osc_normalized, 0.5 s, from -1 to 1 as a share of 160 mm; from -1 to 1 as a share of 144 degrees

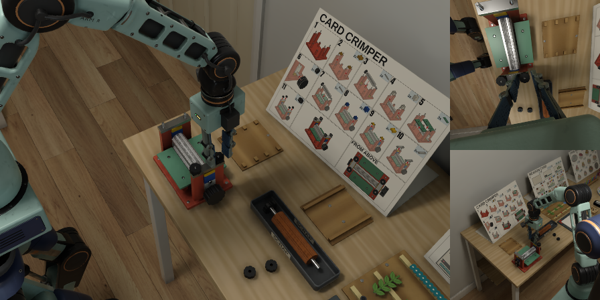R 475 -134 142, 1 -1 -100, 100 8 1, 33. Base. Camera 63 -766 1104, 35 51 -78, 83 -56 1

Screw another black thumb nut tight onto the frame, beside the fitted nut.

[-0.004, 0.000, -0.002, -0.001, 0.001, 0.254, 1.00, 0.000, 0.000, 0.000]
